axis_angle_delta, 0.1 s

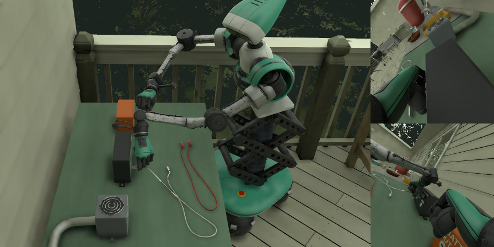R 609 66 832, 24 65 -73, 43 60 67, 0, tips 21 44 80, 17 47 124, 6 44 75, -10 40 66, -22 38 60. L 681 341 763, 3 8 -100, 3 -100 -8, 0, tips 13 -40 106, 19 -53 108, 7 -45 62, -10 -43 56, -22 -42 51. Base. Camera 813 1541 1933, -20 -77 -61, -97 22 5

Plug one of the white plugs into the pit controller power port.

right position: 0.1 0.0 -0.1; rotation: 0.16 0.99 0.07 0.1; thumb: 0.0 0.0 0.0; index: 0.0 0.0 0.0; middle: 0.0 0.0 0.0; ring: 0.0 0.0 0.0; little: 0.0 0.0 0.1
left position: 1.0 -0.5 0.0; rotation: -0.35 -0.37 -0.86 0.4; thumb: 0.6 -1.4 -0.9; index: 0.3 1.4 -0.9; middle: 0.0 0.0 0.1; ring: 0.0 0.1 0.1; little: 0.0 0.0 0.0
base: 0.0 0.0 0.0
